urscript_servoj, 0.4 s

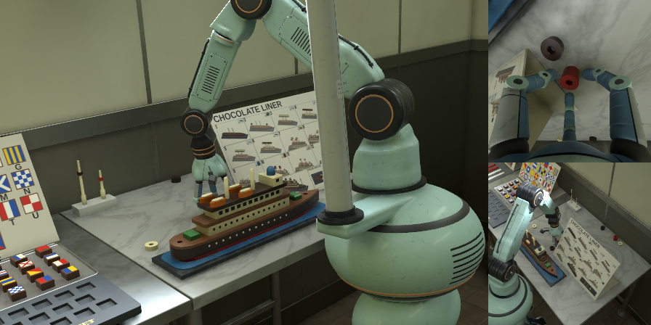R joints -23 38 110 -22 32 12, 423 140 855, 1 -17 -98, 86 50 -8, 46, tips 0 -30 147, 27 16 147, -27 15 146. Torso joints 304. Base. Camera -777 988 1430, 75 -59 -30, -63 -77 -6
servoj([-0.3952, 0.6706, 1.9177, -0.3891, 0.5572, 0.2080])
rq_move(173)
set_thumb([0.000, -0.030, 0.147])
set_index([0.027, 0.016, 0.147])
set_middle([-0.027, 0.015, 0.146])
set_torso([0.304])
set_base([0.000, 0.000, 0.0000])

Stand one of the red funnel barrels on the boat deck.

servoj([-0.3949, 0.6801, 1.9169, -0.3956, 0.5480, 0.2151])
rq_move(175)
set_thumb([0.000, -0.028, 0.147])
set_index([0.025, 0.014, 0.147])
set_middle([-0.025, 0.014, 0.146])
